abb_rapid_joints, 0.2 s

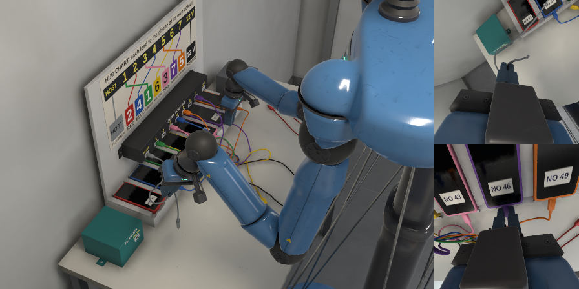R joints 20 21 72 2 -88 -20, 555 -381 835, 11 0 -99, 0 -100 0, 11. L joints -2 1 137 0 -111 -43, 465 203 1056, 47 -1 -88, -63 -71 -32, 3. Torso joints 737. Base. Camera -88 1055 2106, 32 -68 -66, -90 -44 1
T_ROB_R: MoveAbsJ [20.1,20.8,72.4,2.1,-87.6,-20.3], vmax, fine, tool0;
T_ROB_R: g_MoveTo 11.3;
T_ROB_L: MoveAbsJ [-1.9,1.3,137.1,-0.1,-110.6,-43.1], vmax, fine, tool0;
T_ROB_L: g_MoveTo 3.4;
Set_torso [737.0];
Set_base [0.0,0.0,0.0];

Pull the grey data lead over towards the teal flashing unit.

T_ROB_R: MoveAbsJ [20.3,19.9,74.2,2.0,-88.5,-20.4], vmax, fine, tool0;
T_ROB_R: g_MoveTo 0.0;
T_ROB_L: MoveAbsJ [-1.9,1.2,137.4,-0.1,-110.7,-43.1], vmax, fine, tool0;
T_ROB_L: g_MoveTo 5.0;
Set_base [1.0,-0.1,0.1];
